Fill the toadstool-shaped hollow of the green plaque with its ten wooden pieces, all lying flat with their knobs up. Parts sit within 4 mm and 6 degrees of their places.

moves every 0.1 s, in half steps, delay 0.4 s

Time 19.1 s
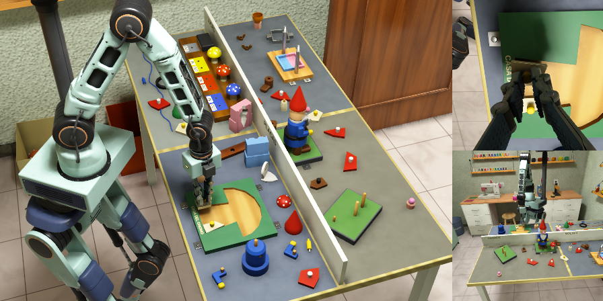C543 R481839562500600500585500552013e445689566

R502518500
R500514500
R500514500
R500514500
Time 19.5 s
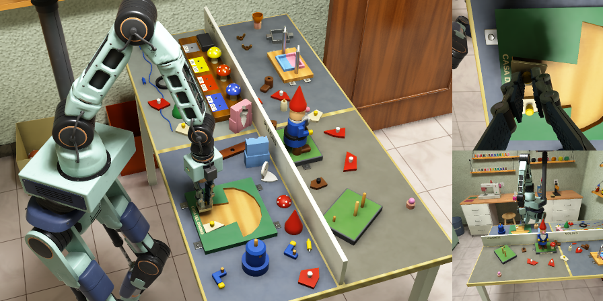C543 R482842561500600500585500552013e448691565

R500512500
R500510500
hold
hold
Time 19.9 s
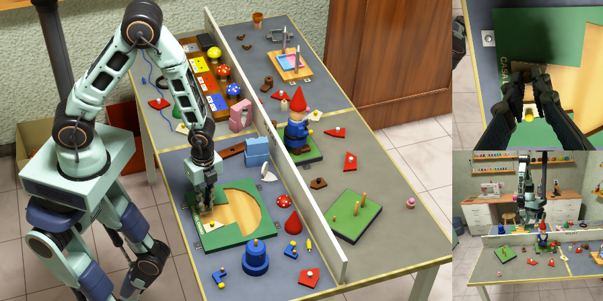C543 R482846561500600500585500552013e451693565

R500502500500500500510
R500502500500500500508
hold
hold
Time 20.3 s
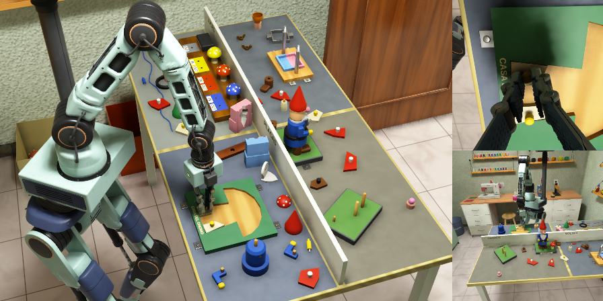C543 R482847561500600500585500552013e452694565

hold
hold
R500476502
R499452508500500500507
R492444533500498500500
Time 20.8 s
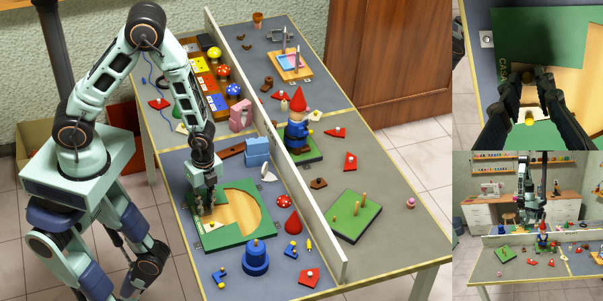C543 R482847561500600500585500552021e453694565

R485446562500496500500
R481460586500494500500
R479476596
R479486600500496502500
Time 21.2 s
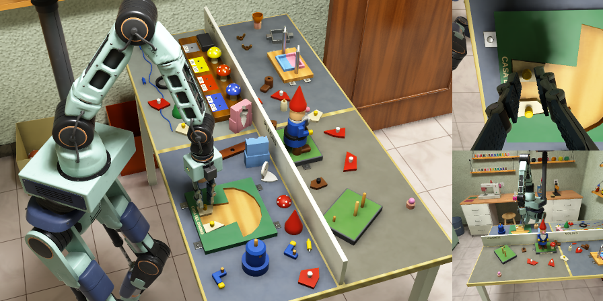C543 R481839564500600500585500553028e444689567

R478490604500494500500
R478494604500494500500
R479498600502494500500
R478500602502494500500
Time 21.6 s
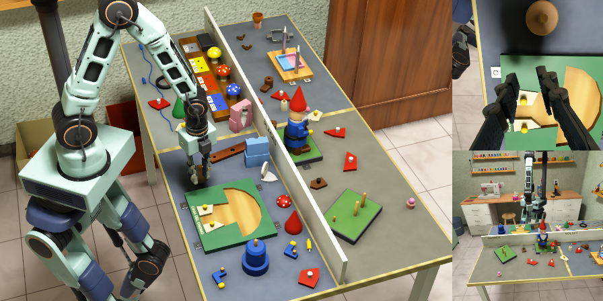C543 R477832584500600500583500556028e435685577

R478500604502496500500
R478500602502496500500
R478502604502494500500
R478504602502494500500
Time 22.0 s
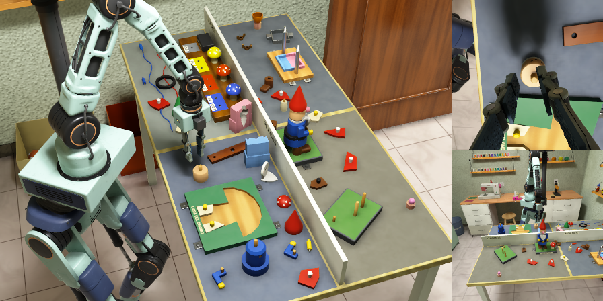C543 R472831607500600499580500559028e431686587

R479504600500496500500
R479506600500496500500
R480510594502494500500
R482514578
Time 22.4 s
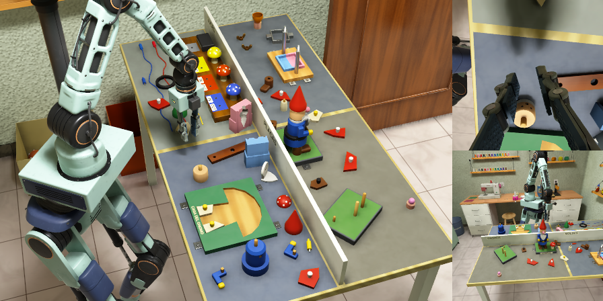C543 R466832630500600500578500562028e429689598

R487516565502496500500
R492520545
R496520526
R498512510
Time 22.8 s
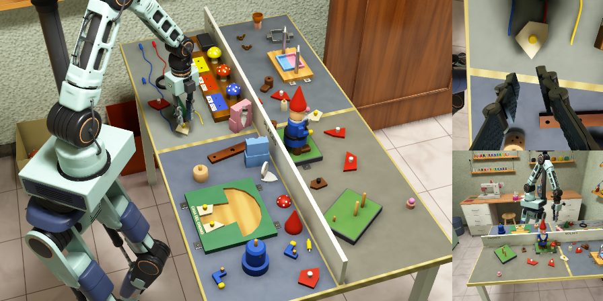C543 R462833649500600499576501565028e428693606

R498504502
hold
R500500500
R502502500
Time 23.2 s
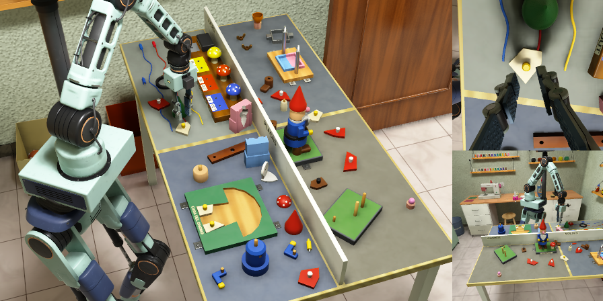C543 R460837657500600499575501566028e428699614

R500518500
R498534500
R498540498
R500540498
R500532500
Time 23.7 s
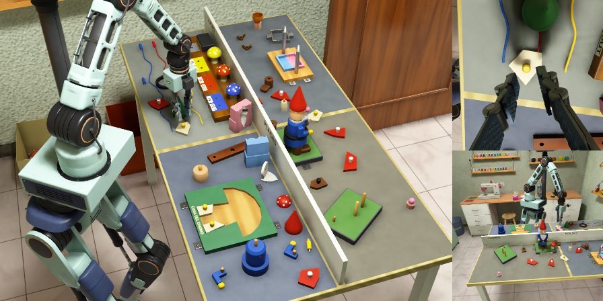C543 R460838657500600500575500566028e429699614

R500522500
hold
R500502500
hold
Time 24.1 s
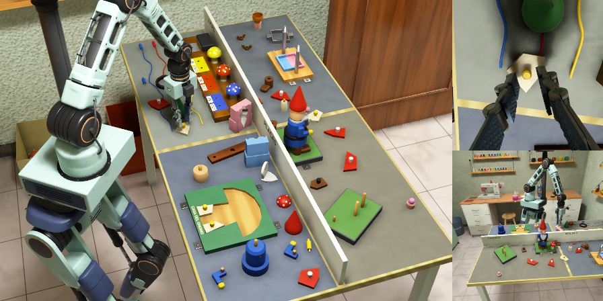C543 R460846657499600500575501566028e431703618

hold
R500500500500498500472
hold
hold
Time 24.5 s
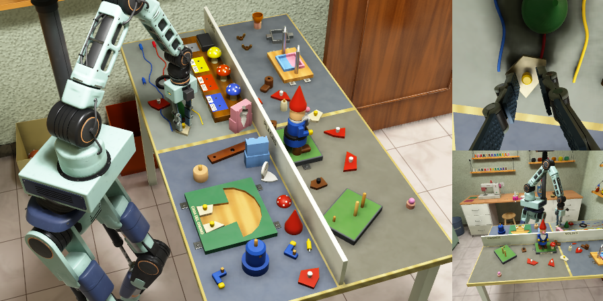C543 R460849657500600500575500566028e432705619

hold
hold
hold
hold
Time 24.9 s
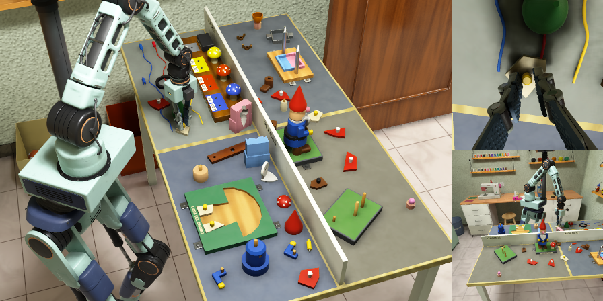C543 R460849657500600500575500567013e432705619

hold
R500474500
R503448496500498500500
R508428479500482500500
R513426460500462500500
R523436437500450500500
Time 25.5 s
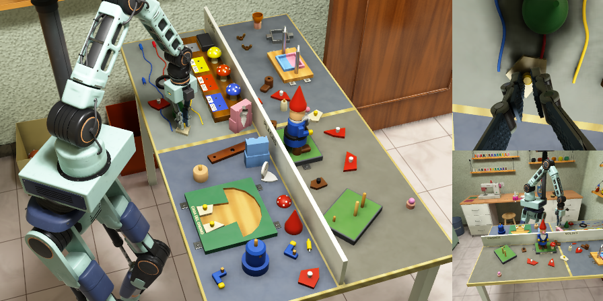C543 R460848657499600500575501566012e431704618

R528454418498446502500
R532470408498442502500
R534482407500442502500
R534490408500444500500
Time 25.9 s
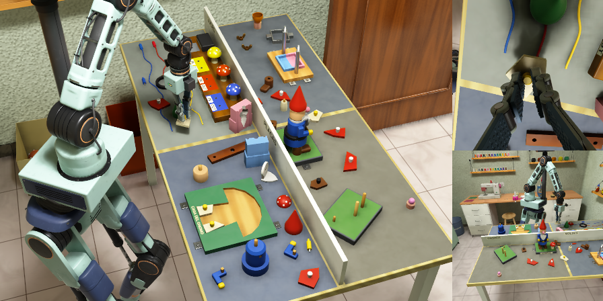C543 R462833651500600501560499580012e429693605

R534494407498442500500
R533496406498442500500
R535498405498442502500
R535500405500442502500
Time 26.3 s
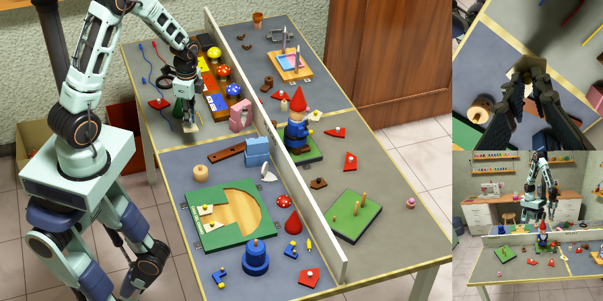C543 R469827633500600501527500596012e432688593

R534500408500444500500
R532500406498444500500
R533500404498442500500
R533502404500442500500
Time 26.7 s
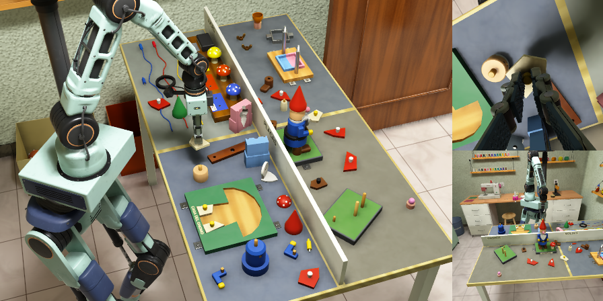C543 R477826610500600500477500597012e436686577

R535504405500442500500
R535508405498442500500
R534512407498442500500
R532518410500444500500
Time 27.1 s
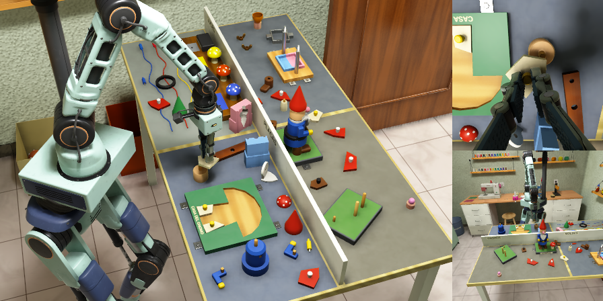C543 R485826589500600500439500579012e438685566

R531522414500446500500
R524532431498452500500
R519538449498460498500
R511536473498472498500
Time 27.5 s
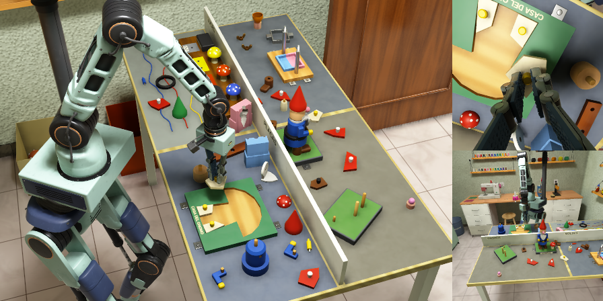C543 R493828568500600500411500545012e443688553

R504532489500482500500
R500518498500492500500
hold
hold
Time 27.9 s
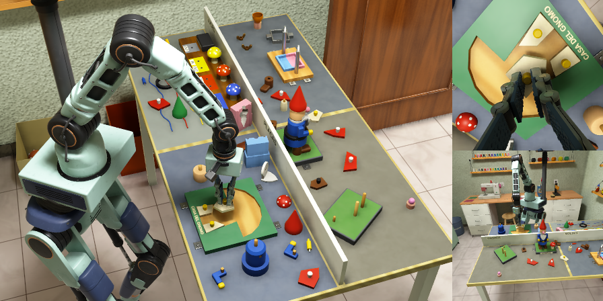C543 R498836554500600500401500514012e449694544

R500500500
R500502500
R502514502
R501524504
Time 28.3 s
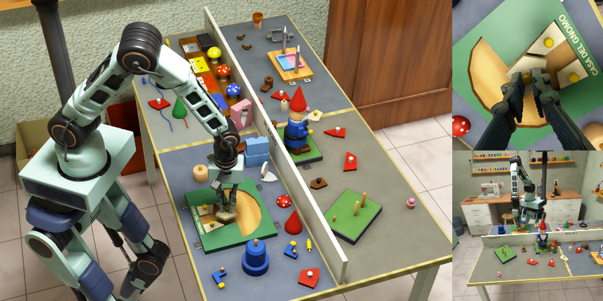C543 R498839553500600500400500508012e451695544

R501524504
R500518502
R500516500
R500514500
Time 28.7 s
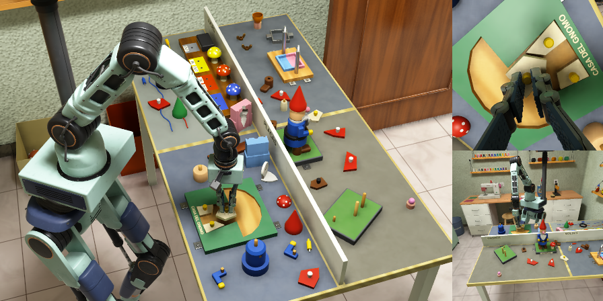C543 R498841554500600500400500508012e453697544

R498512498
R498510498
hold
R500502500
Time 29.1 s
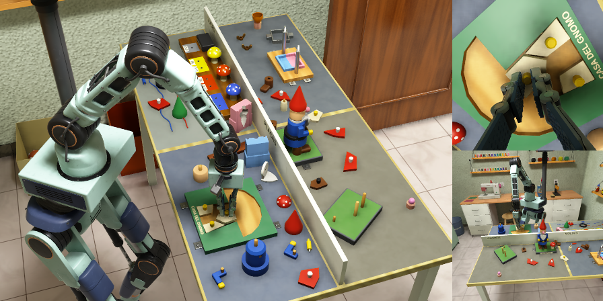C543 R498845554500600500400500508012e456699544

hold
hold
R500502500500500500510
R500502500500500500508
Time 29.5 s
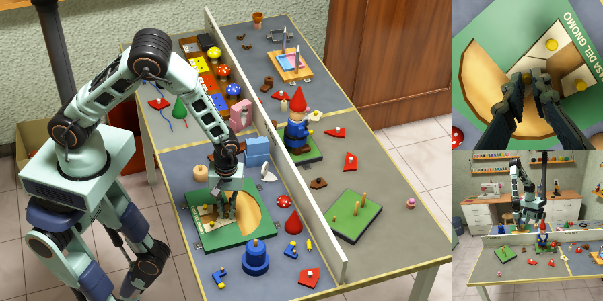C543 R498847554500600500400500508012e456700544

hold
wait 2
R500500500
hold
hold
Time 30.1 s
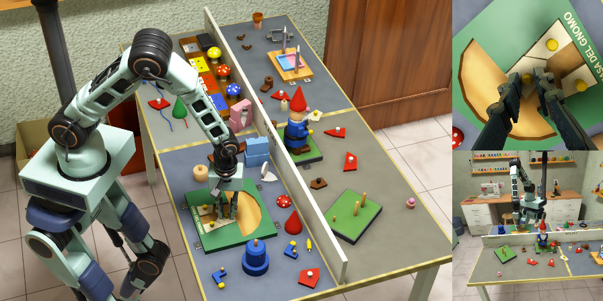C543 R498847554500600500400500508021e457700544

R500478500
R505454497500502500507
R521444481500518500500
R541446462500538500500
R558460449500548500500
R565474440500552500500
R569486439500552500500
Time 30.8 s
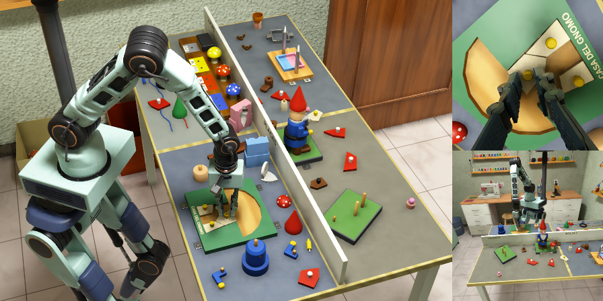C543 R499840553501600500401501511023e451696543

R570490437500554500500
R570494437500554500500
R570498437498552500500
R570500437498552500500
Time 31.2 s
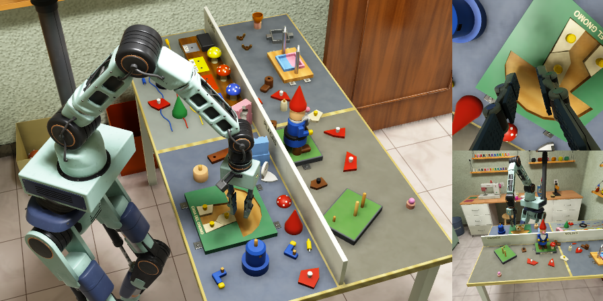C543 R512832541500600500411500546028e453698540

R569502439498552498500
R570504437498554498500
R570504437498554500500
R569508439498550500500
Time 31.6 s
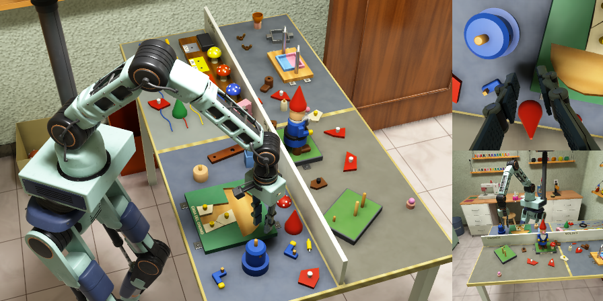C543 R527831527499600500437499577028e461707537

R565510442498548498500
R555514453498542498500
R543516461498534498500
R531520473498524498500
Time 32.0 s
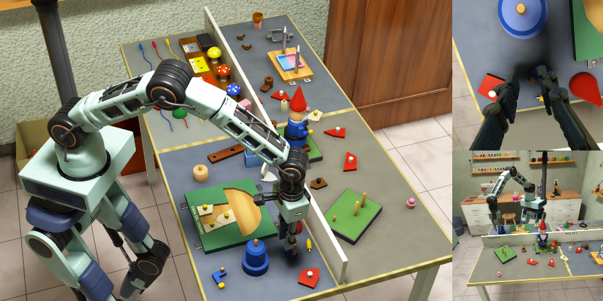C543 R543832513499600500473500596028e471721534

R517520485498516498500
R507512493500508498500
hold
hold
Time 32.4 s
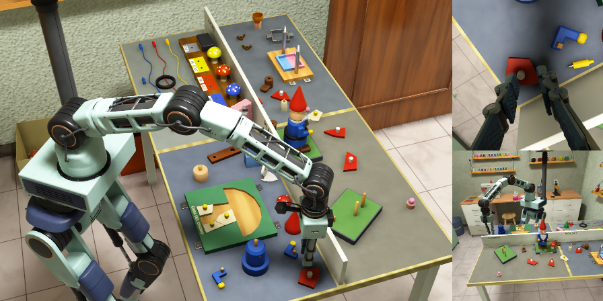C543 R554835504499600500502500600028e477735531

hold
R502510500498506500500
R502520498498512500500
R502528498500518500500
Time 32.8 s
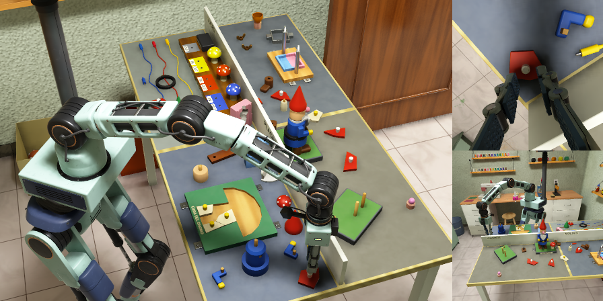C543 R555837502500600501508500600028e478737531

R501528496500520500500
R500530498500516500500
R500530500500512500500
R500524500
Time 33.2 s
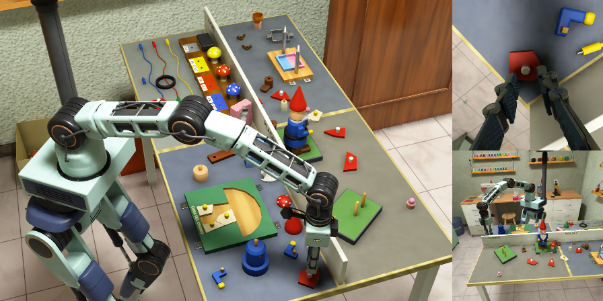C543 R555840502500600500514500599028e479740531

R500520500
hold
hold
R500500500
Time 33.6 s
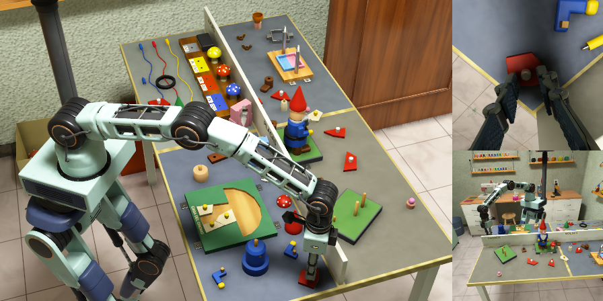C543 R555847502499600500525500597028e480744531

hold
R500500500500500500472
hold
hold
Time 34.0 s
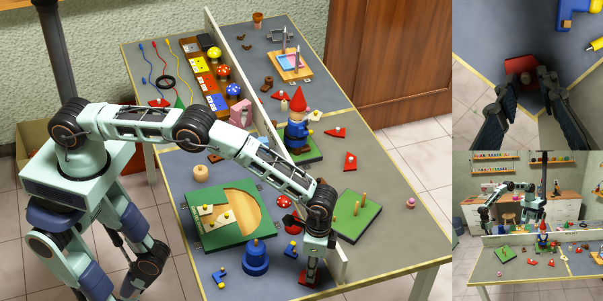C543 R555849502500600500525500597028e480745531

hold
hold
hold
hold
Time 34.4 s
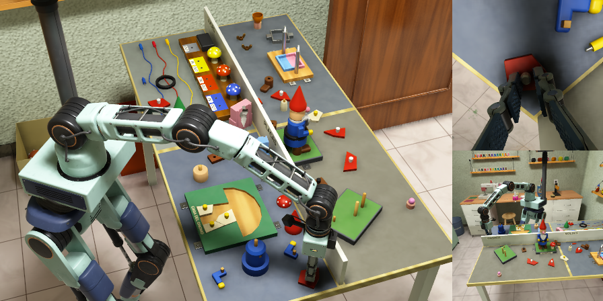C543 R555849502500600500525500597013e480745531

hold
R500478500
R497454504500498500500
R486436522500484500500
R470438544500470500500
R457450562500458500500
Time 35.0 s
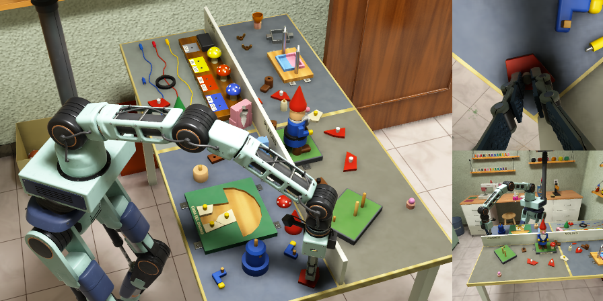C543 R555848502500600500525500597012e480743531

R448468576502452502500
R445482582502450502500
R443490583500448502500
R441494583502448502500
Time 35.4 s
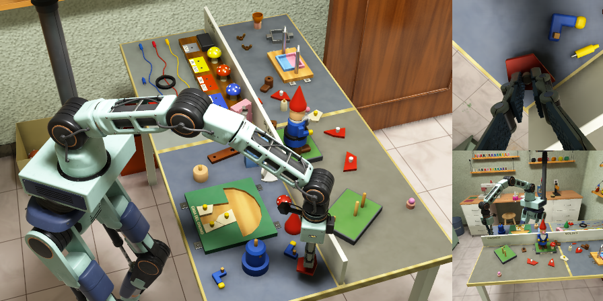C543 R551835508501600499509501600012e474725535

R443496585502448502500
R445498584502448502500
R443498585500448502500
R443500582500450502500
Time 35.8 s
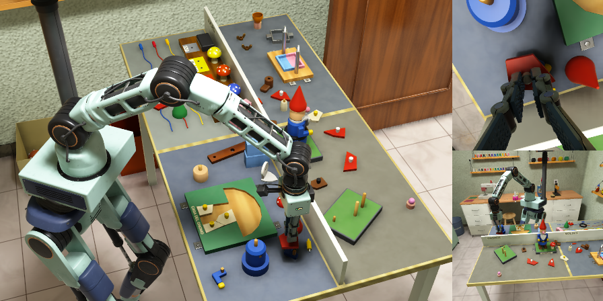C543 R539832527501600499470501595012e466710541

R443502583502448502500
R445504582502450502500
R445504584502450500500
R445508582500450500500
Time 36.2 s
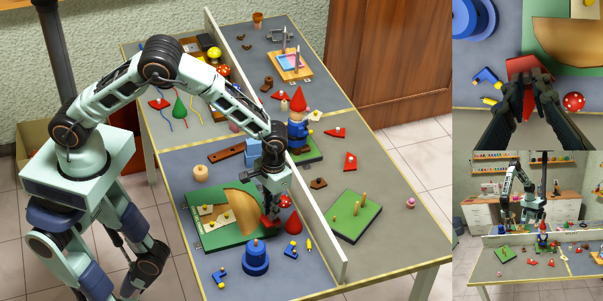C543 R526831545501600499435501576012e459702547

R449512574500452502500
R456516565502460502500
R467520549502468500500
R478524531500476500500
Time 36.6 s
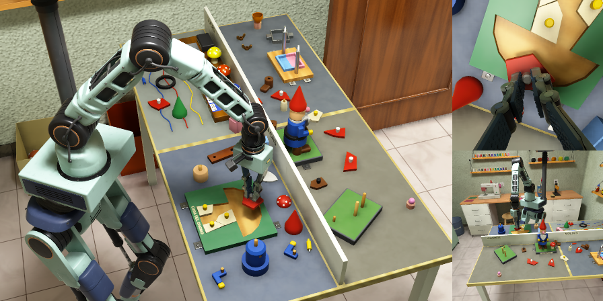C543 R513832564501600500411501545012e455697553

R489524516500486500500
R495516505
hold
hold
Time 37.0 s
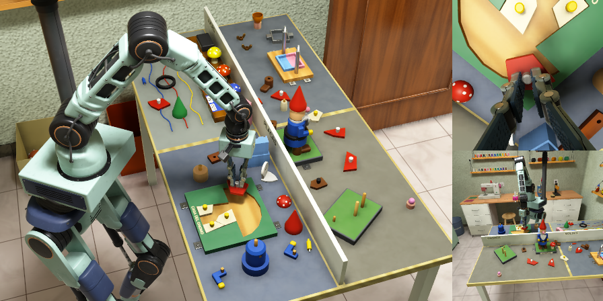C543 R505836577501600499402501518012e455697557

hold
R500512500
R500526500
R502526500
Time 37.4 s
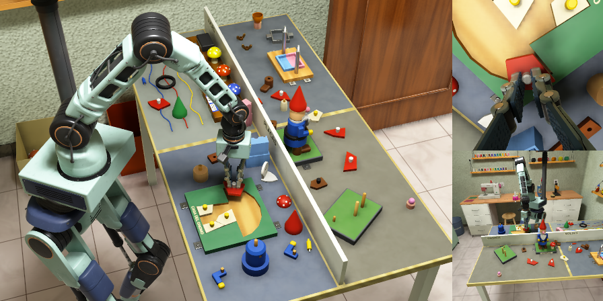C543 R504839578500600500401501514012e456698557

R502520502
R498516500
R498514500
R500512500
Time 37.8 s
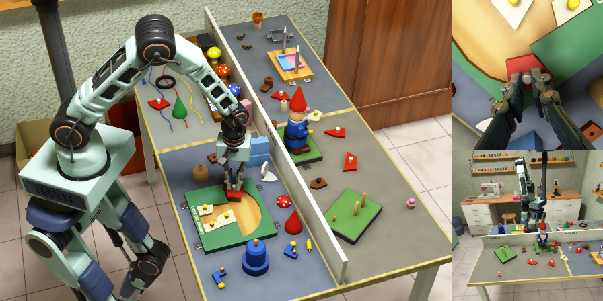C543 R504843578500600500401500514012e459700558

R500510502
hold
hold
R500502500
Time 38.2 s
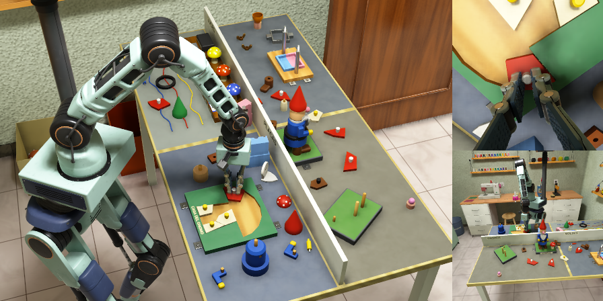C543 R504846578500600500401500514012e461702558

hold
R500502500500500500510
R500502500500500500508
hold
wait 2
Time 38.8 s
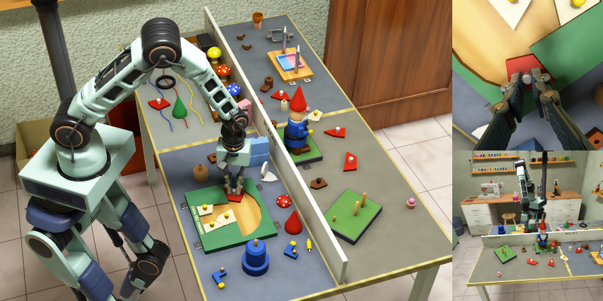C543 R503847578501600499401501514013e461702559

hold
R500474500
R497448504500502500507
R486432524500512500500
R474430546500524502500
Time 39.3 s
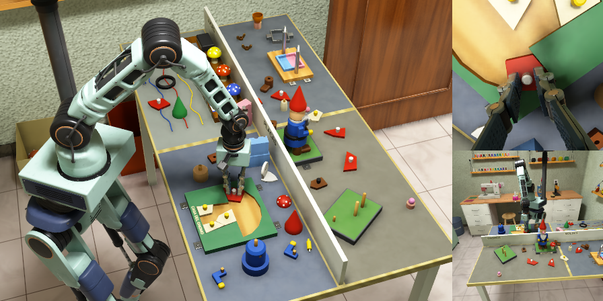C543 R503847578500600499401501514021e462702559

R462442568500532502500
R453458581500536500500
R450476587500534500500
R445484592500534500500
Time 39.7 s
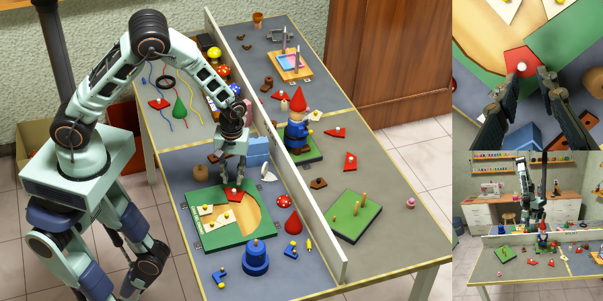C543 R501834583500600500403501523028e452694560

R445490594500534500500
R448496590502534500500
R447500592502536500500
R447500594502536500500
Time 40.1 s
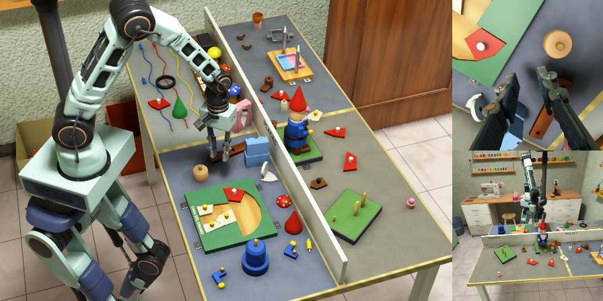C543 R489827602501600499412501548028e443689571

R447500592500534500500
R448500590500534500500
R447500592502536500500
R447500592502536500500
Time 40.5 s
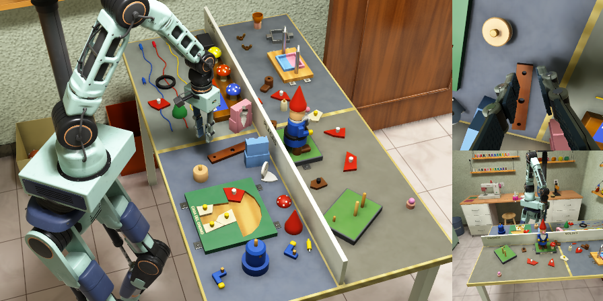C543 R477826623501600499428501570028e439688583

R447500592502534500500
R447500594502534500500
R447502592502536500500
R447504592502534500500
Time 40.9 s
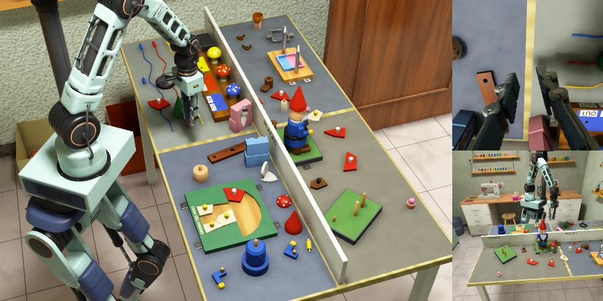C543 R465826643500600499449501586028e434690595

R447506594502534500500
R448508590500534500500
R448514586500534498500
R451522583502532498500
